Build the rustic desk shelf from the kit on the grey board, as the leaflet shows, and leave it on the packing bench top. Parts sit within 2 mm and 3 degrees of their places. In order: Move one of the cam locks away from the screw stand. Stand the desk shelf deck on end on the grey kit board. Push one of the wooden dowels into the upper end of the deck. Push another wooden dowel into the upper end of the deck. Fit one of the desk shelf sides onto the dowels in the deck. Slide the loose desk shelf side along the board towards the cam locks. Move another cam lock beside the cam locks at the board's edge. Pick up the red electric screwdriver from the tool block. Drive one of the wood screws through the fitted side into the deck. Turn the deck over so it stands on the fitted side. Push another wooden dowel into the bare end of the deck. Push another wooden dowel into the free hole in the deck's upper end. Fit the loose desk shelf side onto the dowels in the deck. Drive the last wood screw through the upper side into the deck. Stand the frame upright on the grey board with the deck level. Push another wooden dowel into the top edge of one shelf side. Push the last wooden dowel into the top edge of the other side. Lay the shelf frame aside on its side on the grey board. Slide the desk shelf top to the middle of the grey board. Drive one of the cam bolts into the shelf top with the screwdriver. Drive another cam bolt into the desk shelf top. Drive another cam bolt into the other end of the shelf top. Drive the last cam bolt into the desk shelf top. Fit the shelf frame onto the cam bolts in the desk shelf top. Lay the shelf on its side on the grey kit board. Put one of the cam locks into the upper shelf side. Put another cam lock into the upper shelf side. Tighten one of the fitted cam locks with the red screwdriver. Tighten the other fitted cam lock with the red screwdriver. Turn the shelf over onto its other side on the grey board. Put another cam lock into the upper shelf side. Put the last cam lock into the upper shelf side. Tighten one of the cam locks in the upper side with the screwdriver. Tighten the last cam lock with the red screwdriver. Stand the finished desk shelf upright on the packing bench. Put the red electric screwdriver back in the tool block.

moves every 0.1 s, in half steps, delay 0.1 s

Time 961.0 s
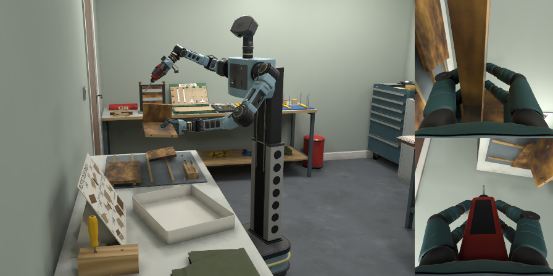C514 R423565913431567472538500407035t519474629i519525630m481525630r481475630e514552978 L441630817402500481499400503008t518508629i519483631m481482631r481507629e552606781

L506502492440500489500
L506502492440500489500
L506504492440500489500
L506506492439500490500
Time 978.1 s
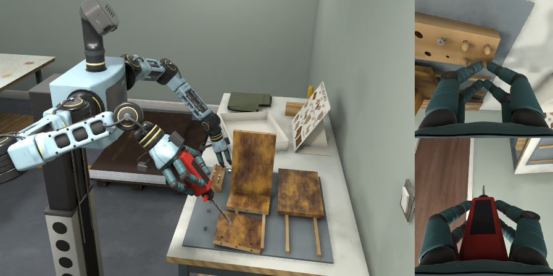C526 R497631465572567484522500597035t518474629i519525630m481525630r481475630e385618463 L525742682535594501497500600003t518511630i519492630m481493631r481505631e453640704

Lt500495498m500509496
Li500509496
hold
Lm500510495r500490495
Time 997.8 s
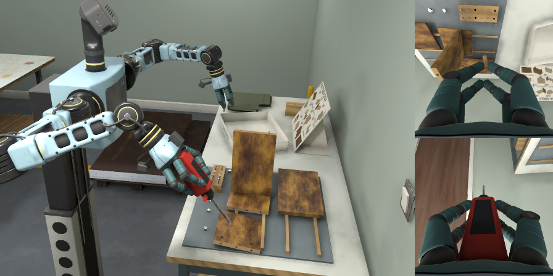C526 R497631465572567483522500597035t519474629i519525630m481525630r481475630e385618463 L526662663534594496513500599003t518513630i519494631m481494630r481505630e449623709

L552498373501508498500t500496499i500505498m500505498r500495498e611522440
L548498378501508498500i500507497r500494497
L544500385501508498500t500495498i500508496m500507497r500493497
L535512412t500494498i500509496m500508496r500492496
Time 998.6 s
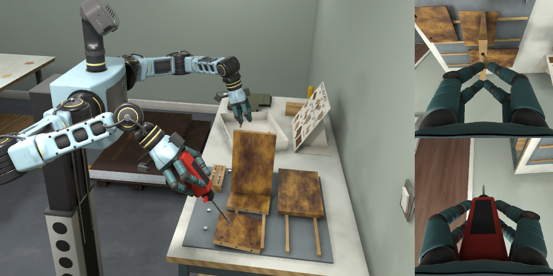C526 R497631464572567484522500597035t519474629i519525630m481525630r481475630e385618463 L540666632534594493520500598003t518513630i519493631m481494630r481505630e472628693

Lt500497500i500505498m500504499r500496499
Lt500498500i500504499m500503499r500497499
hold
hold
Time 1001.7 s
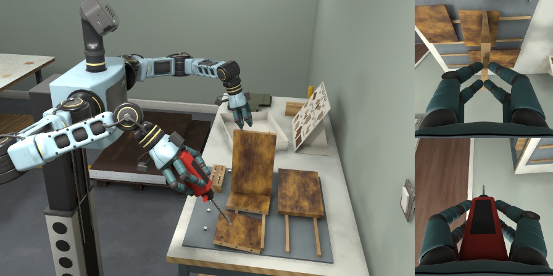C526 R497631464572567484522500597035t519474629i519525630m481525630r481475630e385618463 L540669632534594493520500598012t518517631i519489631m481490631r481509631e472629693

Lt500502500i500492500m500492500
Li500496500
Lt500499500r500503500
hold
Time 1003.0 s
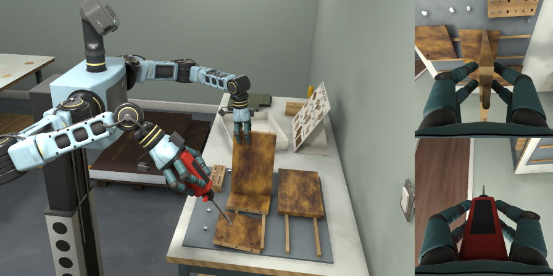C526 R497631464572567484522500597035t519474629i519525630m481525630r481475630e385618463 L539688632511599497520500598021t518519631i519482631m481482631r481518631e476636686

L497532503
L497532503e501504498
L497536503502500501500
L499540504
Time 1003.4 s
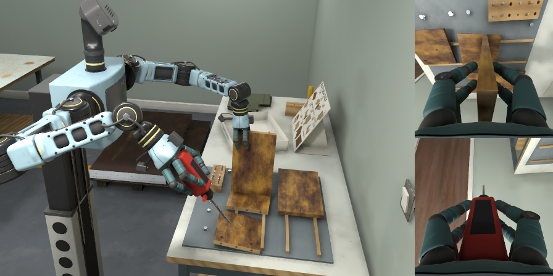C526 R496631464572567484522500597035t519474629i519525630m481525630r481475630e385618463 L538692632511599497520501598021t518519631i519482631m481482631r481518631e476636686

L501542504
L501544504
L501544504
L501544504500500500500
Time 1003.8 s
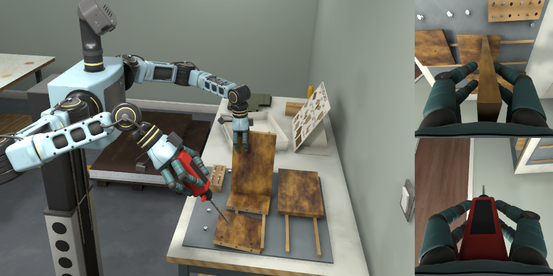C526 R496631464573567484522500597035t519474629i519525630m481525630r481475630e385618463 L538695632510599498520500598021t518519631i519482631m481482631r481518631e477637685

hold
hold
hold
L502512507499500498500t500506500i500493500m500493500r500506500
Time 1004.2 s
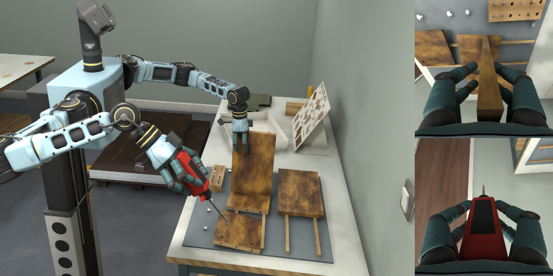C526 R496631464573567484522500597035t519474629i519525630m481525630r481475630e386618463 L538695632511599498520500598021t518519631i519482631m481482631r481519631e477637685

L502484507499500496500t500508500
L503442505498500491500t500506500
L501400504497500487500t500502500r500503500
L493368502496500484500
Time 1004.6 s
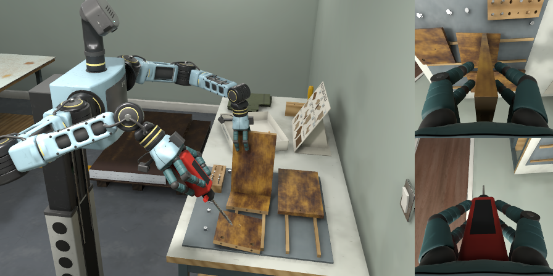C526 R498632465572567484522500597035t519474629i519525630m481525630r481475630e386619463 L539688632514599497520500598034t518526631i519475631m481476631r481524631e476635687

L486364496496498484500t500499500
L479392476495488488500
L476428450492476492500
L470464426489464495500e524488473
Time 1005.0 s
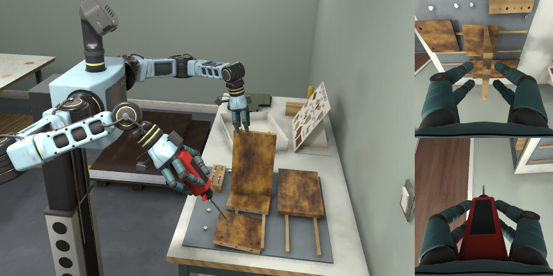C526 R496631464573567483522500597035t519474629i519525630m481525630r481475630e385619463 L536669629522597495515502599034t518525631i519475631m481475631r481525631e475630689

L465484412488458497500e528498464
L458496406486456498500e530504458
L456498406486456498500
L456500408486456498500
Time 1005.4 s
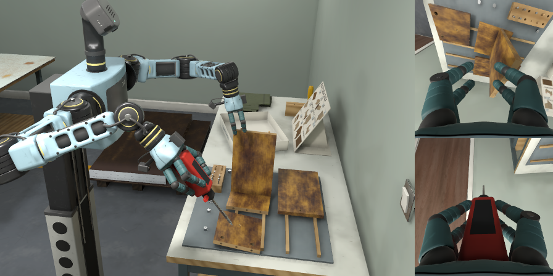C526 R497631464572567484522500597035t519474629i519525630m481525630r481475630e385618463 L531667613525597494490508599034t518525631i519475631m481475631r481525631e480630682

L457504410486456498500
L460512417484456498500
L462522424483458495500
L463536435481458493500
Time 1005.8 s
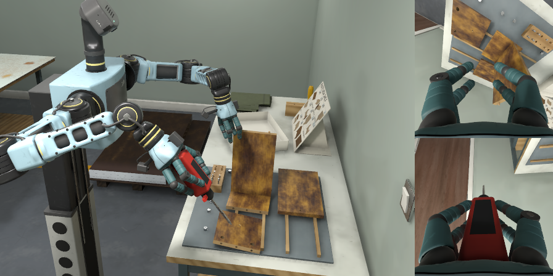C526 R497631464572567484522500597035t519474629i519525630m481525630r481475630e385618463 L524669598528596493465517592034t518525631i519475631m481475631r481525631e485633673

L465550445481458493500
L465562454480460491500
L467570460480460491500
L468576465478460488500
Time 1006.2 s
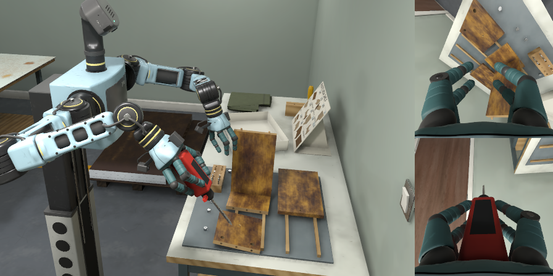C526 R497631464572567484522500597035t519474629i519525630m481525630r481475630e385618463 L519678589535593491445528579034t518525631i519475631m481475631r481525631e485639668

L470578465478460488500
L470578465478460488500e487550478
L469578467478460488500e486550474
L467578467478460488500e484550473
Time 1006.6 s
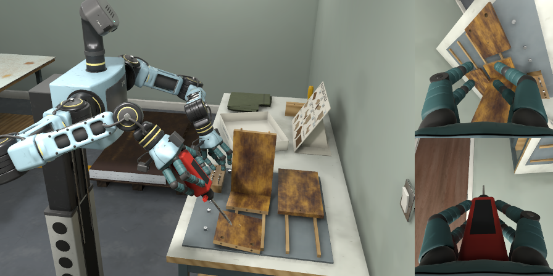C526 R497631464572567484522500597035t519474629i519525630m481525630r481475630e385618463 L514692582543589489431541559034t518525631i519475631m481475631r481525631e483648665

Ri500454469 L467578467480460489500
L470578465480462489500
L470580465478462488500
L472590464477464484500
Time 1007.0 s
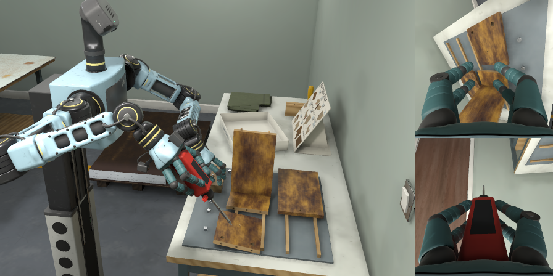C526 R497631464572567484522500597035t519474629i519525630m481525630r481475630e385618463 L510705576552585490423551537034t518525631i519475631m481475631r481525631e479658659

L472602464478468480500
L478616465479476476500e458558456
L486622467482486475500e458552456
L494622474486494476500e461544459
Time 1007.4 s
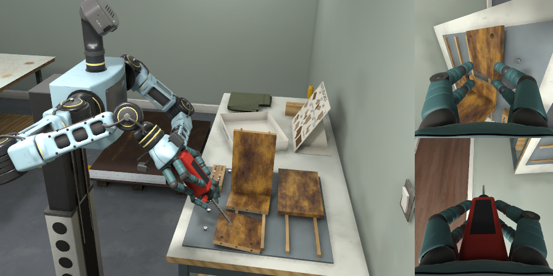C526 R497631464572567484522500597035t519474629i519525630m481525630r481475630e385618463 L506724570563577490425564517034t518525631i519475631m481475631r481525631e472668651

L501614482489498480500e463538461
L506594491
L511572499
L510542503
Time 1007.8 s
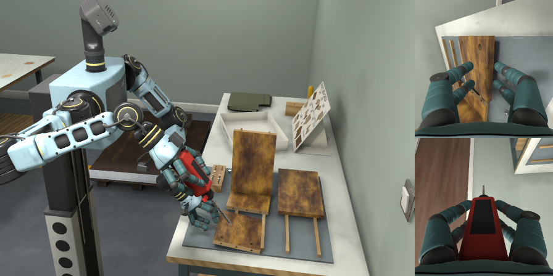C526 R497631464572567484522500597035t519474629i519525630m481525630r481475630e385618463 L507741566570570487431571513034t518525631i519475631m481475631r481525631e467673645

hold
hold
hold
hold
L499500502
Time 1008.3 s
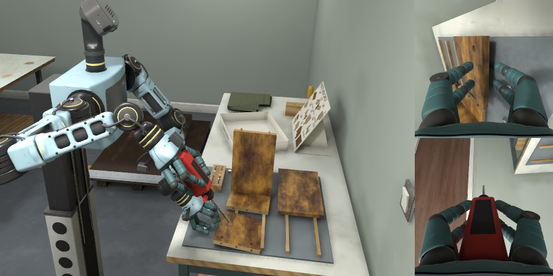C526 R497631464572567484522500597035t519474629i519525630m481525630r481475630e385618463 L508743567570570486431571513034t518525631i519475631m481475631r481525631e466674644

L506506502501498498500
L514514502499496496500
L531520502500494492500
L546518498497494489500
L555506496498496483500
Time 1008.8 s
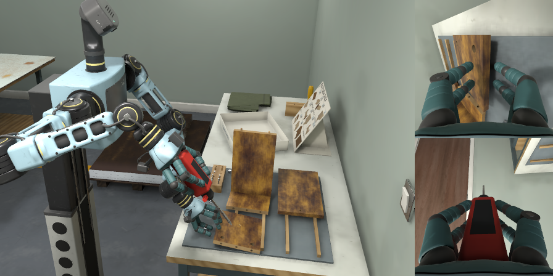C526 R497631464572567484522500597035t519474629i519525630m481525630r481475630e385618463 L512746566572568488433573512034t518525631i519475631m481475631r481525631e465675641

L553488495495498480500
L549474496496500476500e509490482
L543472495494500474500r500499500e509490482
L542476497496500474500
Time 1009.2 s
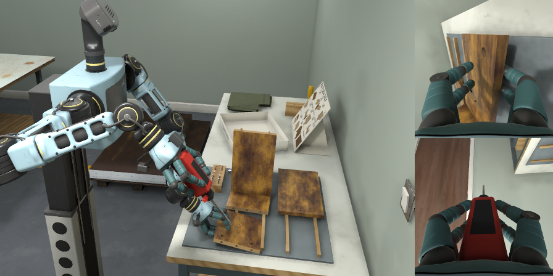C526 R497631464572567484522500597035t519474629i519525630m481525630r481475630e385618463 L521744565580559488441581509035t518526631i519475631m481475631r481526631e466673637

L540484496496500476500r500498500
L538488496497500479500
L534494496498500483500
L525496498497500487500t501498499
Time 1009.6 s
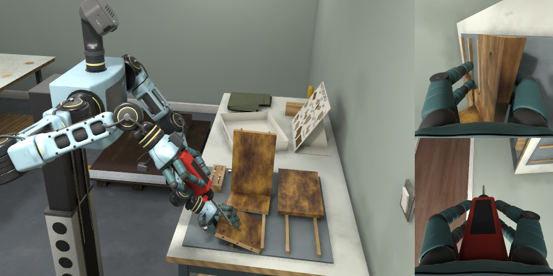C526 R497631464572567484522500597035t519474629i519525630m481525630r481475630e385618463 L528741564587548487453588507035t518526631i519475631m481475631r481526631e465673633

Lr500497499
hold
Lt500498500
Lr500497500
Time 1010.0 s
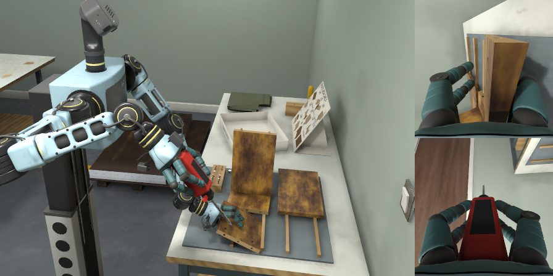C526 R497631464572567484522500597035t519474629i519525630m481525630r481475630e385618463 L531741564589544487457590506034t519525631i519475631m481475631r481525631e465673632

L499498502
Lt499500500i500506499m500504500r500499500
Li500506500r500501500
Lm500504500
Li500505500m500504500
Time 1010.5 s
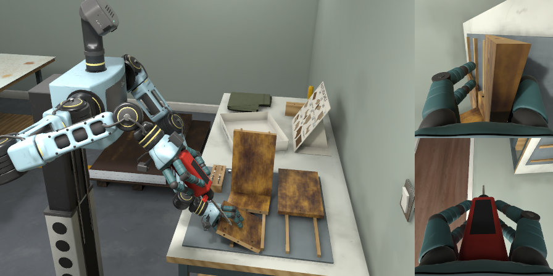C526 R497631464572567484522500597035t519474629i519525630m481525630r481475630e385618463 L531741564589544487457590506031t518527631i519480631m481479631r481527631e465673632

Li500505500m500504501
Lt500499500i500505500m500504501
Li500505500m500504500
Li500505500m500506500
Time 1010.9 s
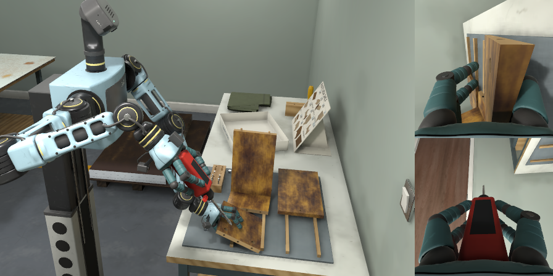C526 R497631464572567484522500597035t519474629i519525630m481525630r481475630e385618463 L531741564589544487457590507026t518527631i519485631m481483631r481528631e465673632

Li500505500m500506500
Li500505500m500505500
Li500505500m500506500
Li500505500m500506500
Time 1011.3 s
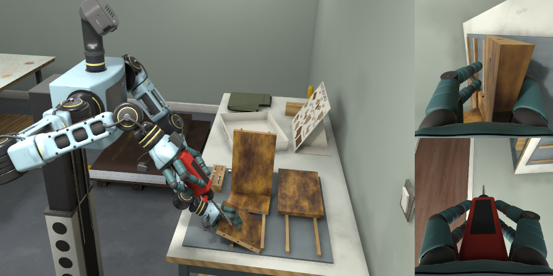C526 R497631464572567484522500597035t519474629i519525630m481525630r481475630e385618463 L531741564589544487457590507020t518527631i519491631m481489631r481528631e465673632

Li500505500m500506500
Lt500493498i500509495m500509495r500489497
Lt500478492i500527481m500527482r500467487
Lt500466483i500538464m500538464r500453471
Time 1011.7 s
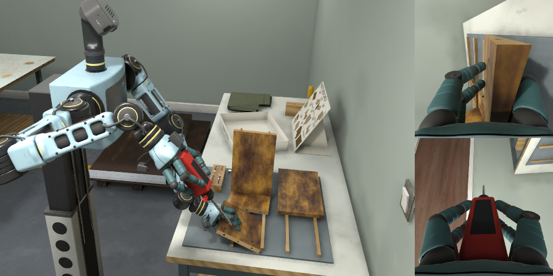C526 R497631464572567484522500597035t519474629i519525630m481525630r481475630e385618463 L531741564589544487457590506010t518524630i519497629m481498629r481524631e465673632

Lt500465481i500540459m500539461r500450465
Lm500538462
hold
Lt501467483r500452466
hold
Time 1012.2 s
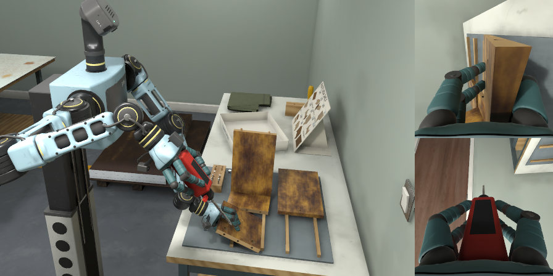C526 R497631464572567484522500597035t519474629i519525630m481525630r481475630e385618463 L531741564589544487456590506009t518523629i519498629m481498628r481523630e465673632

hold
L495470503
L491440504501500498500
L491402504500502492500
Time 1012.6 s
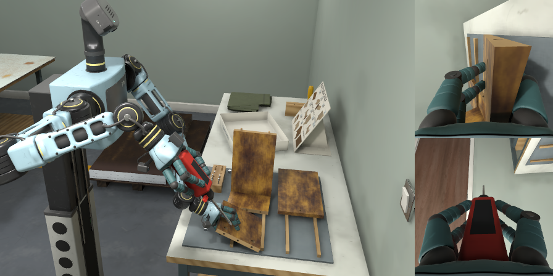C526 R497631464572567484522500597035t519474629i519525630m481525630r481475630e385618463 L530738564589544486456590506009t519523629i519498629m481498628r481523630e466673634

L493378504498502485500e536474551
L497362503497502479500e537470547
L499358502496502476500e536466538
L499358502497504472500e531468533
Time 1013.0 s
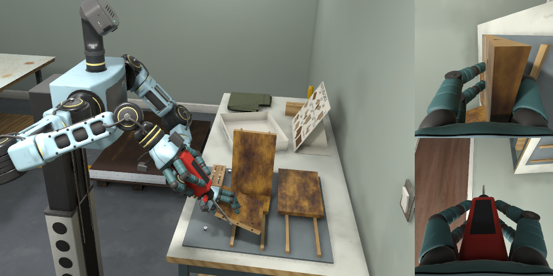C526 R497631464572567484522500597035t519474629i519525630m481525630r481475630e385618463 L530717564592536485465593506009t519523629i519498629m481498628r481523630e472668643

L499358502495504472500e530468528
L499358502495504472500e529466524
L501358504495502472500e527466522
L500356506495502470500m500537463r500451465e526464519
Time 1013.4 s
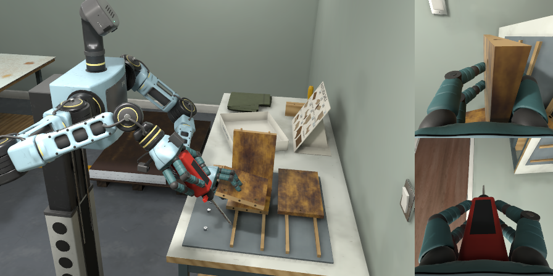C526 R497631464572567484522500597035t519474629i519525630m481525630r481475630e385618463 L530693564596521481479598504009t519523629i519498629m481498628r481523630e477662649

L501358511495502470500e526462521
L507366529495504472500e523458537
L511378552496504476500e518456558
L517408587497502481500e506456588
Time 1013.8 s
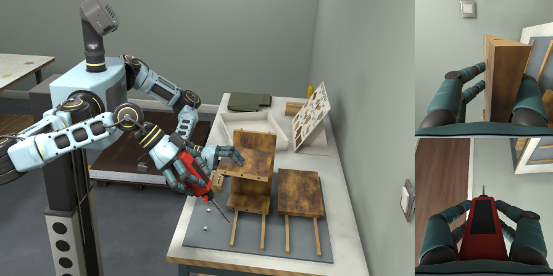C526 R497631464572567484522500597035t519474629i519525630m481525630r481475630e385618463 L532670567598506479494600501009t519523629i519498629m481498628r481523630e481656655

L520438615497500487500e492458610
L525468633e477460622
L525486641e463460625
L525494641e452456620
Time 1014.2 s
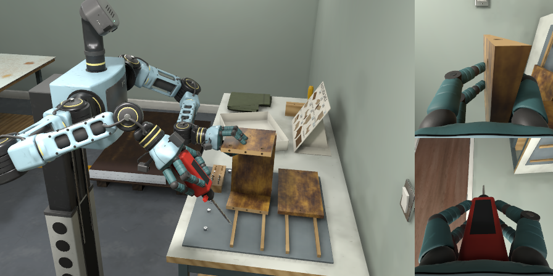C526 R497631465572567484522500597035t519474629i519525630m481525630r481475630e385618463 L536663587598501478499600500009t519523629i519498629m481498628r481523630e478649675

L524498638e442456613
L523498632e437456599
L522502621e439460583
L517514595
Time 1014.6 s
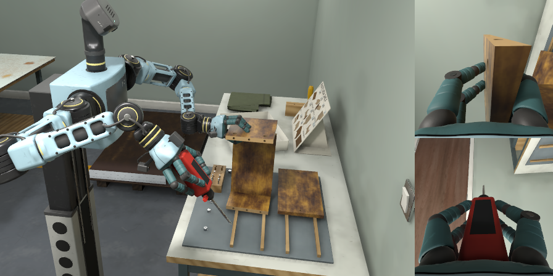C526 R497631464572567484522500597035t519474629i519525630m481525630r481475630e385618463 L540663609598500478499600500009t519523629i519498629m481498628r481523630e468641693

L511524569
L504522538m500537464
hold
hold
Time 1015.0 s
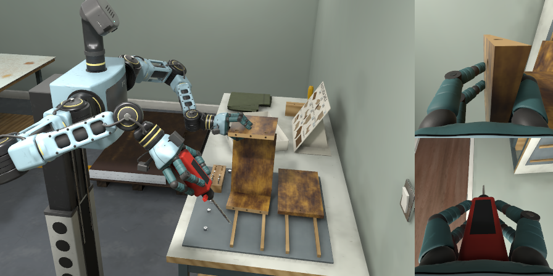C526 R497631465572567484522500597035t519474629i519525630m481525630r481475630e385619463 L542666618598500478500600500009t519523629i519498629m481498628r481523630e464639698

hold
hold
hold
L499502502502500501500
L502504501504500501500
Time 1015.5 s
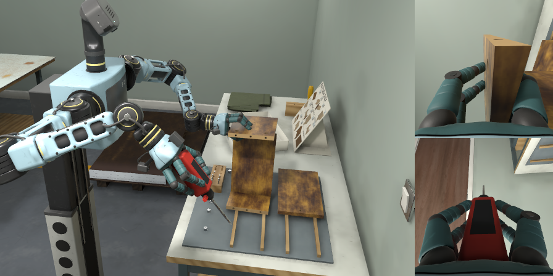C526 R497631464572567484522500597035t519474629i519525630m481525630r481475630e385619463 L542666618598501479499600500009t519523629i519498629m481498628r481523630e464639698

L504508501505500503500
L504508501505500503500
hold
Lt499467483m501537465r501451464
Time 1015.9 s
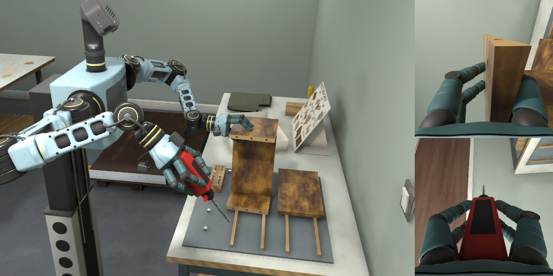C526 R497631464572567484522500597035t519474629i519525630m481525630r481475630e385619463 L543668618598503479497600503009t519523629i519498629m481498628r481523630e464640697

hold
hold
hold
L497502503
L497504503500498500500
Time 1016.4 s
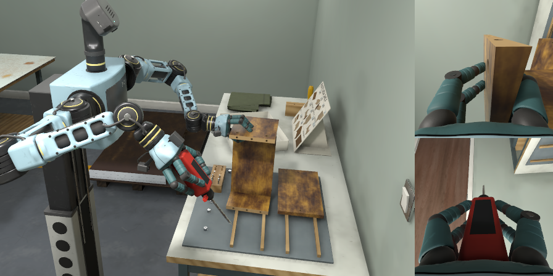C526 R497631464572567484522500597035t519474629i519525630m481525630r481475630e385619463 L543668618598503479497600503009t518523629i519498629m481498628r481523630e464640697

L495508503
L498506501
L499506502
hold
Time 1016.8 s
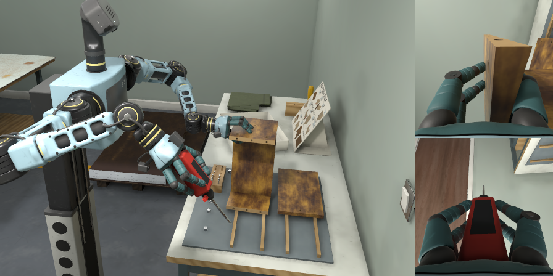C526 R497631464572567484522500597035t519474629i519525630m481525630r481475630e385619463 L543670618598504480497600503009t518523629i519498629m481498628r481523630e464640697

L499502504
L497500505
hold
L493498504
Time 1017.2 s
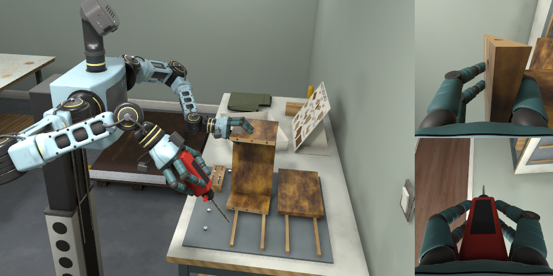C526 R497631464572567484522500597035t519474629i519525630m481525630r481475630e385619463 L543670618598504480497600503009t518523629i519498629m481498628r481523630e464641697

L491498502
L492498500
L494500498
L497500497
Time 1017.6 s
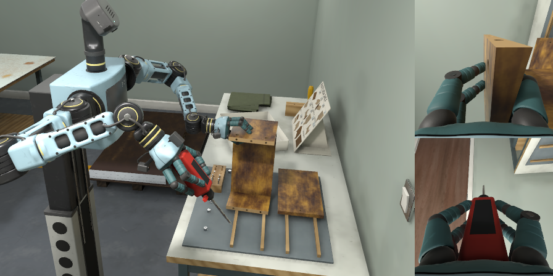C526 R497631464572567484522500597035t519474629i519525630m481525630r481475630e385619463 L543671618598503480497600503009t518523629i519498629m481498628r481523630e464641697

L499500498
L501498498
L501498502
L503498505
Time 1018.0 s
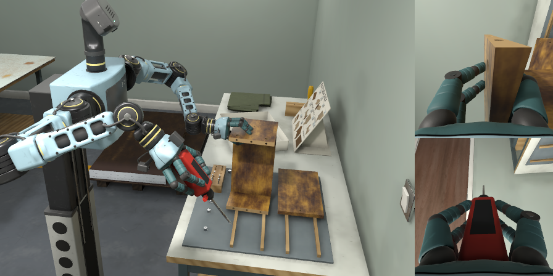C526 R497631465572567484522500597035t519474629i519525630m481525630r481475630e385619463 L543671618598504480497600503009t518523629i519498629m481498628r481523630e465641696

L499502504
L497506505
L495512505
L495520505
